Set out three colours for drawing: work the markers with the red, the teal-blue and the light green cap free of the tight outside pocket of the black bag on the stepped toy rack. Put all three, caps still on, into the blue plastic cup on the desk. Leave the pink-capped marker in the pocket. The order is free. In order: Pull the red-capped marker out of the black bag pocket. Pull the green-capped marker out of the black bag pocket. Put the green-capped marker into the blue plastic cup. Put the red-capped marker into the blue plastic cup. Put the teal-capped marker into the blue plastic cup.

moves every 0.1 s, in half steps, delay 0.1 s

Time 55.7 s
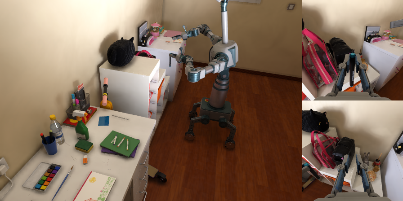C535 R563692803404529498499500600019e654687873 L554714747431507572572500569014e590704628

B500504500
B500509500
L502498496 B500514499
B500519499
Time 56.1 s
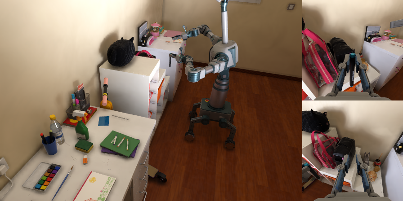C535 R562692802404529498499501600019e653687871 L553714745431507572572501569014e590704627

B501523500
B501527500
B500532499
B500536499
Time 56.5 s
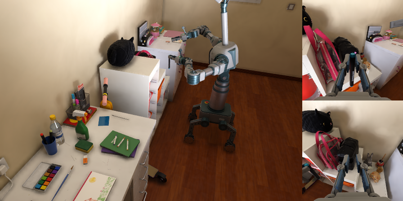C535 R559692791404529498499501600019e650687862 L550714735431507572572500569014e587704617

B501539499
B501543499
B501548499
B501551499
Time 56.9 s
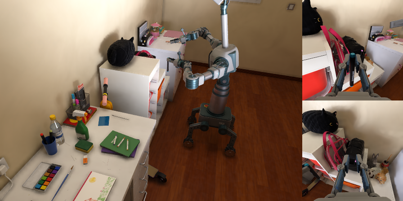C535 R555692774404529499499501600019e646687846 L546714718431507572572500569014e583704601

B501554499
B500558499
B501561499
B501563499
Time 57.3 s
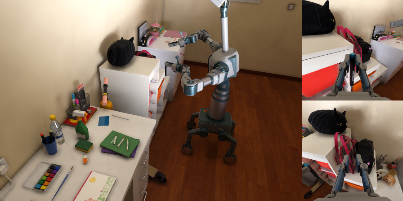C535 R549692751404529499499501600019e641687823 L540714695431507572572500569014e576704579

B501566498
B501568498
B501570499
B501572499
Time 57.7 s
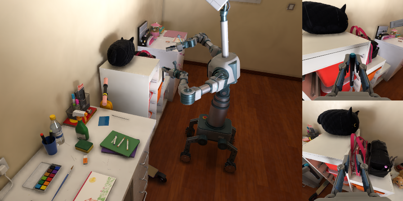C535 R542692724404529500500501600019e634687796 L532714668432507573573500569014e568704552

B501573498
B501574498
B501575499
B501575499
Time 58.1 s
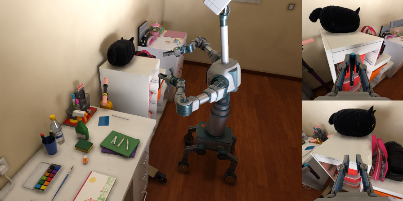C535 R533692694404529500500500600019e626687766 L523714638432507573573500568014e559704523

B501576498
B501576498
B502576499
B502575499
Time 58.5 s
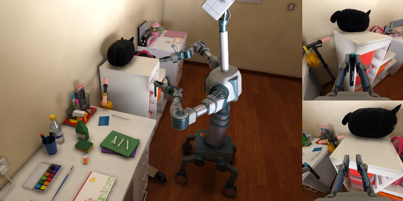C535 R525692663404529501501501600019e618687735 L515714607432507573573500568014e549704492

B501574498
B501573498
B501571499
B501569499
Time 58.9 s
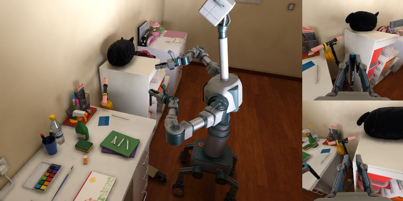C535 R516692633404529501501500600019e610687704 L506714577433507574574500568014e540704461

B501567499
B501566498
B501563498
B501560499
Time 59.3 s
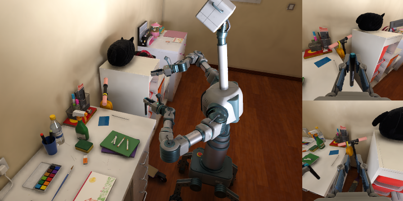C535 R508692606404529501502500600019e602687676 L497714550433507574574500567014e531704434

B501557499
B501554499
B501550499
B500546499
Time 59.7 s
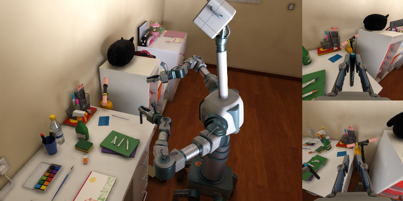C535 R501692582404529502502500600019e595687652 L490714526433507574574500567014e523704410

B500543499
B501539499
B501535500
B500531500
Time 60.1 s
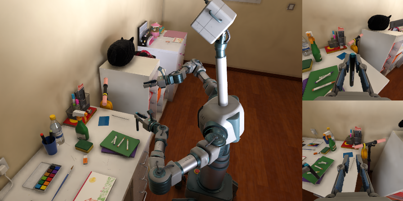C535 R496692566404529502502500600019e590687634 L485714510433507574574500567014e517704392

B500527499
B500522499
B500517500
B500512500
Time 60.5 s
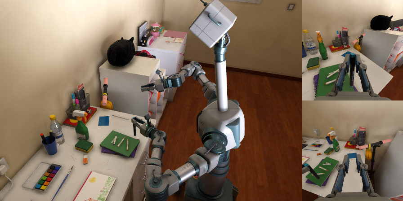C535 R493692555404529502502500600019e587687623 L482714499434507574575500567014e514704381

B501508500
hold
B503505500
B508513500
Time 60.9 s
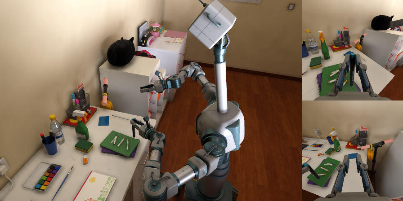C535 R492692553404529502502500600019e586687619 L481714497434507574575500567014e512704378

B515525500
B521535500
B527544500
B531549500
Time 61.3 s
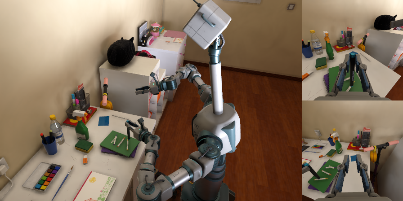C535 R482692545404529502502501600019e577687612 L471714489433508574574501567014e505704370

B533552500
B534554500
B534553500
B533551500
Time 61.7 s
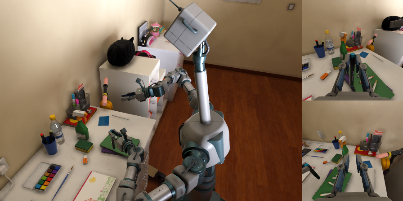C535 R461692525404529502502500600019e557687594 L450714469433507574574500567014e486704352

B531547501
B526541501
B521533500
B515524500
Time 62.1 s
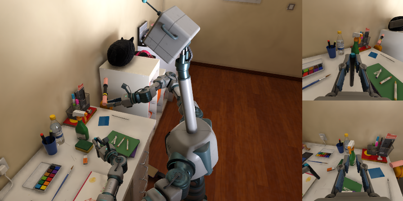C535 R443692510405530502502500600019e539687578 L433714454433507574574500567014e467704336

B508513500
hold
hold
hold
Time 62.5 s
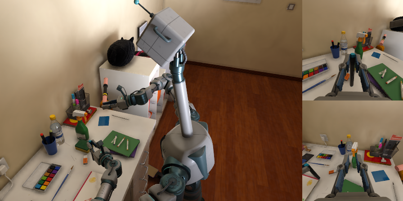C535 R440692506404529502502500600019e534687574 L429714450433507574575500567014e460704332

hold
hold
hold
hold
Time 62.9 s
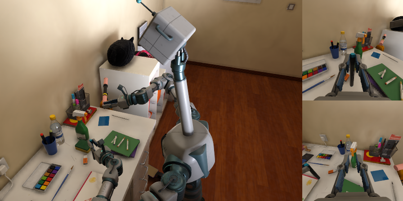C535 R440692507404529502502500600019e534687573 L429714451433507574574500567014e461704332

hold
hold
hold
L469488510500494500500
L434480519498488498500
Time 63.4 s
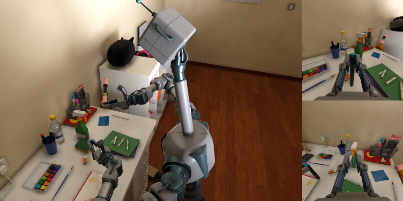C535 R440692507404529502502500600019e533687573 L429714451433507574574500567014e461704331

L412474525496484498500
L404470527498482498500
L399468528498480498500
L399468528498480498500e469474566
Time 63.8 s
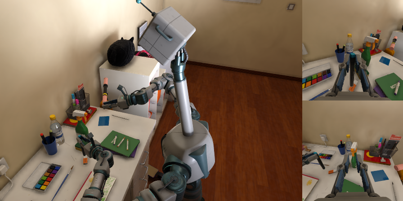C535 R440692507404529502502500600019e533687573 L412710456426509567567500574014e455700340

L399468528496480498500e473468564
L399470528496482498500
L401472528498482498500
L403478531498484500500
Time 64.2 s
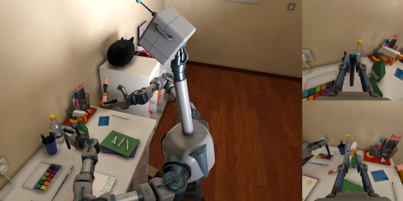C535 R440692507404529502502500600019e534687573 L389704462418513556556500583014e450694353

L409482533500488500500
L417488536500492500500
L421494536
L425498538
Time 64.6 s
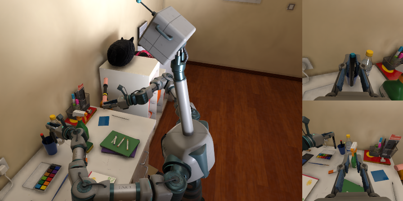C535 R440692507404529502502500600019e534687573 L369701470414514548549500587014e446693369

L435500535
L450500526
L473498512
hold
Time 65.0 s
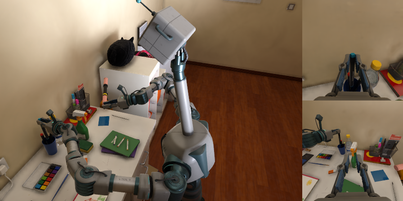C535 R440692507404529502502500600019e534687573 L355702477413514548548500588014e445693383

hold
hold
L502498498
hold
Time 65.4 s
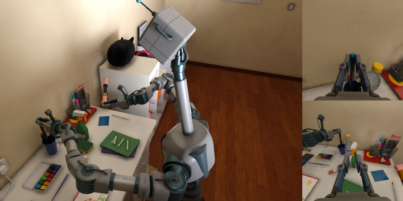C535 R440692507404529502502500600019e534687573 L354701478413514548548500588014e445694384

hold
hold
L508520495
L515544491
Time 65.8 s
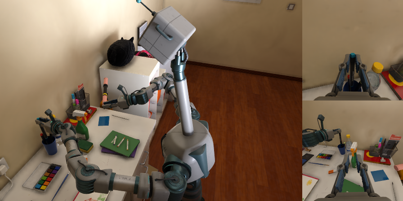C535 R440692507404529502502500600019e534687573 L354702478413514548548500588014e445694384

L513560489
L511560491
L513560493
L513558493
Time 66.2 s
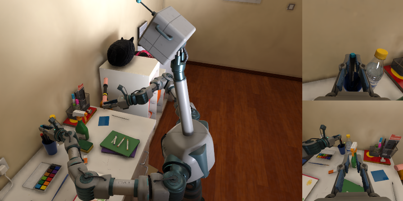C535 R440692507404529502502501600019e534687573 L356715476413514548548500588014e444702382

L509548493
L506536494
L506528496e499514508
L506522496e499512508
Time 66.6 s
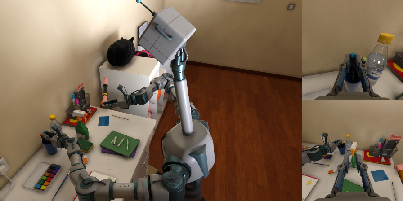C535 R440692507404529502502500600019e534687573 L358726476413514548548500588014e445709380

L504512496
hold
hold
hold
hold
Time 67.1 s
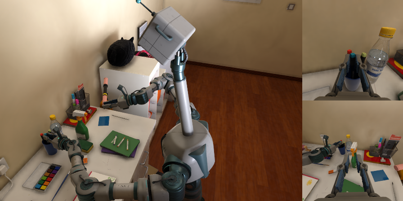C535 R440692507404529502502501600019e534687573 L358729475413514548548500588014e445710380

hold
hold
hold
L500496496
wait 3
L502496498500498500513
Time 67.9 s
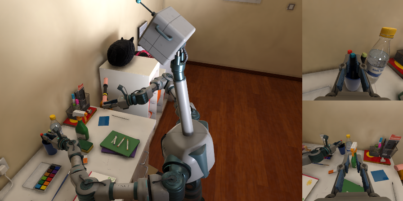C535 R440692507404529502502500600019e534687573 L358729475413514548548500588014e445710380

hold
hold
hold
L515492491
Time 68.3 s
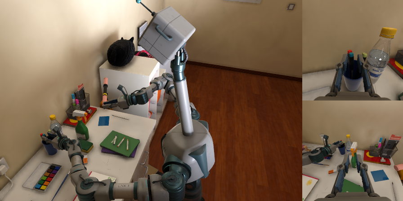C535 R440692507404529502502501600019e534687573 L358729475413514547547500588027e445710380

L538484479
L555474466
L567468459
L574464458
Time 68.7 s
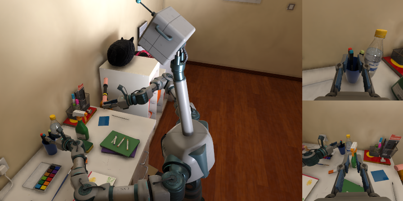C535 R440692507404529502502501600019e534687573 L366725471413514547547500588027e445709373

L574462458
L573462460
L571462459
L561464465
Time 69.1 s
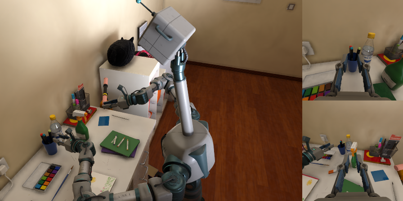C535 R440692507404529502502500600019e534687573 L382718462413514547548500588027e447705360

L548470472
L531482482
L513490493
L502494498
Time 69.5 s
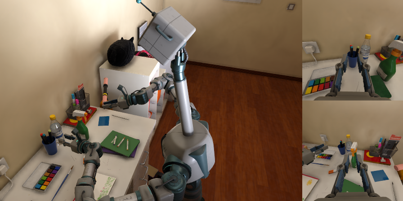C535 R440692507404529502502500600019e534687573 L391714457413514547548500588027e449703353

hold
hold
hold
hold
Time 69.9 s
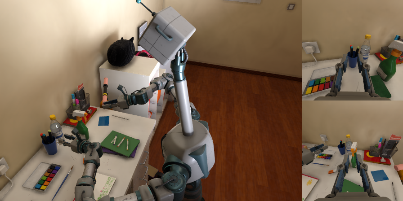C535 R440692507404529502502500600019e534687573 L391713457413514547548500588027e449702353

hold
hold
hold
hold
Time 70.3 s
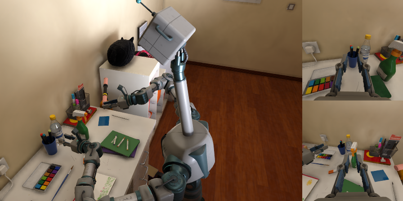C535 R440692507404529502502500600019e534687573 L391713457413514547548500588027e449702353

done
